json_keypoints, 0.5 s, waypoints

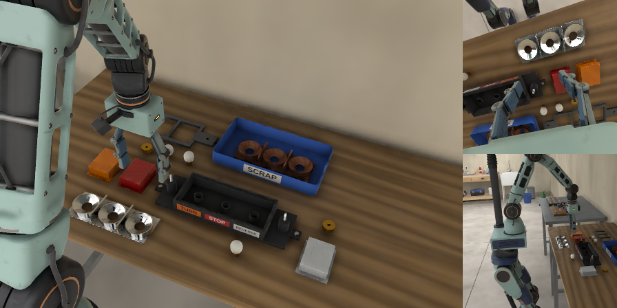R 427 89 982, 1 0 -100, 2 100 0, 86. Base. Camera -139 -317 1660, 69 25 -68, 38 -93 4
{"arm": {"points": [426.1, 89.2, 1102.3, 426.4, 36.3, 982.2, 428.3, 142.3, 982.3]}, "base": [0.0, 0.0, 0.000]}

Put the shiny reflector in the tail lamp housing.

{"arm": {"points": [361.4, 144.5, 1050.8, 360.6, 91.7, 930.6, 361.7, 197.8, 930.9]}, "base": [0.1, 0.0, 0.000]}
